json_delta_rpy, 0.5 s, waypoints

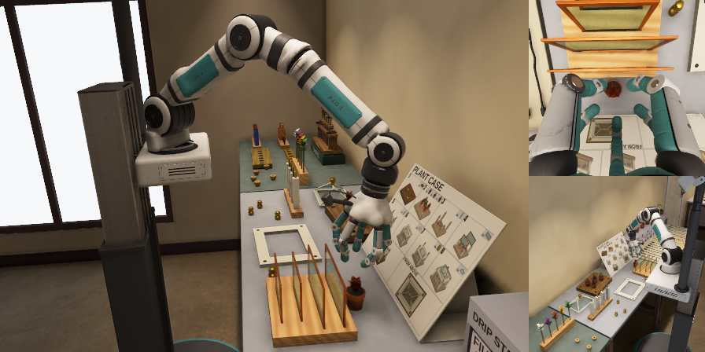R 478 -398 961, -23 3 -97, 85 50 -19, 58, tips 0 -37 147, 35 -12 147, 22 30 147, -22 30 146, -35 -11 147. Base. Camera 158 -1187 1430, 14 94 -31, 99 -16 -5

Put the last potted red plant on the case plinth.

{"arm": {"position": {"x": -2.2, "y": -8.6, "z": -46.8}, "rotation": {"roll": -0.4, "pitch": 0.0, "yaw": 0.5}, "grip": 0.36, "thumb": {"thumb_x": 0.0, "thumb_y": 0.4, "thumb_z": 0.3}, "index": {"index_x": 0.3, "index_y": 0.1, "index_z": -0.1}, "middle": {"middle_x": 0.7, "middle_y": -0.2, "middle_z": -0.1}, "ring": {"ring_x": -0.4, "ring_y": -0.6, "ring_z": -0.1}, "little": {"little_x": -0.1, "little_y": 0.1, "little_z": -0.1}}}
